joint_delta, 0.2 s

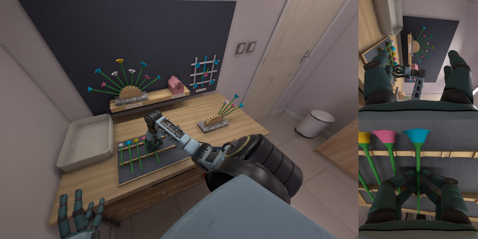R joints 22 18 -8 86 27 -101 122, 507 -264 39, 6 13 -99, -41 -90 -14, 11, tips 18 -13 131, 19 14 131, -19 12 131, -19 -11 131. L joints -31 31 -29 132 -98 -14 -70, 397 71 197, 89 -46 6, -2 8 100, 112, tips 19 66 131, 19 -66 131, -19 -66 131, -19 66 131. Torso joints 747. Base. Head -47 43. Camera 109 -61 652, 49 -53 -69, -73 -68 0

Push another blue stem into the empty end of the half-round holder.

R501501502507501493502493t500504500i500496500m500495500r500504500 B500500500 E500500
